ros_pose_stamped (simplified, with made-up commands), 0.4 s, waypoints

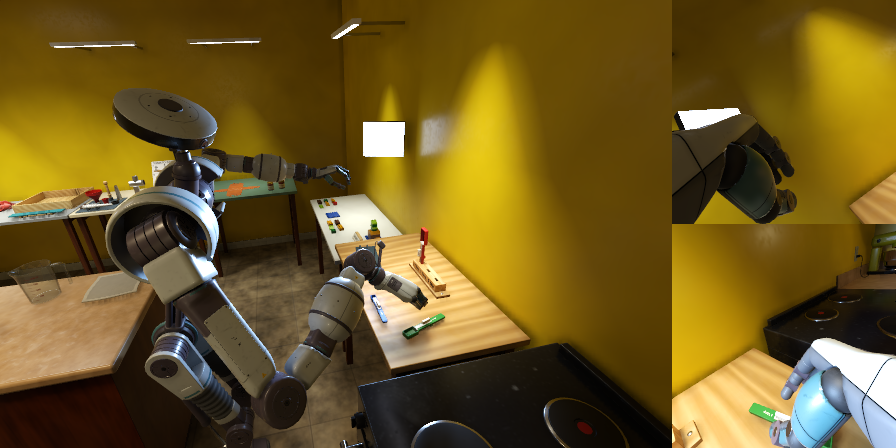R 730 -143 119, 56 29 -78, 45 -89 -2, 18, tips 21 31 153, 23 85 155, 9 54 93. L 690 668 304, 70 -13 -70, -69 12 -71, 18, tips 21 -39 154, 33 -77 155, 9 -77 154. Base. Camera 295 -958 818, 18 89 -41, 97 -22 -5
right_pose: {position: {x: 0.7300, y: -0.1433, z: 0.1190}, orientation: {x: -0.917, y: -0.215, z: -0.324, w: 0.084}}
right_gripper: {position: 0.0184}
right_thumb: {thumb_x: 0.0210, thumb_y: 0.0308, thumb_z: 0.1530}
right_index: {index_x: 0.0230, index_y: 0.0851, index_z: 0.1545}
right_middle: {middle_x: 0.0087, middle_y: 0.0541, middle_z: 0.0931}
left_pose: {position: {x: 0.6902, y: 0.6675, z: 0.3041}, orientation: {x: -0.592, y: 0.707, z: -0.297, w: 0.248}}
left_gripper: {position: 0.0180}
left_thumb: {thumb_x: 0.0209, thumb_y: -0.0388, thumb_z: 0.1537}
left_index: {index_x: 0.0334, index_y: -0.0771, index_z: 0.1549}
left_middle: {middle_x: 0.0089, middle_y: -0.0773, middle_z: 0.1541}
base: {forward: 0.0000, left: 0.0000, turn_left: 0.000}

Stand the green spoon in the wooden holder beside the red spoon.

right_pose: {position: {x: 0.7425, y: -0.1653, z: 0.0539}, orientation: {x: -0.914, y: -0.106, z: -0.388, w: 0.054}}
right_gripper: {position: 0.0189}
right_thumb: {thumb_x: 0.0208, thumb_y: 0.0308, thumb_z: 0.1529}
right_index: {index_x: 0.0229, index_y: 0.0851, index_z: 0.1545}
right_middle: {middle_x: 0.0087, middle_y: 0.0540, middle_z: 0.0926}
left_pose: {position: {x: 0.6905, y: 0.6674, z: 0.3039}, orientation: {x: -0.592, y: 0.707, z: -0.297, w: 0.248}}
left_gripper: {position: 0.0185}
left_index: {index_x: 0.0333, index_y: -0.0770, index_z: 0.1549}
left_middle: {middle_x: 0.0089, middle_y: -0.0772, middle_z: 0.1542}
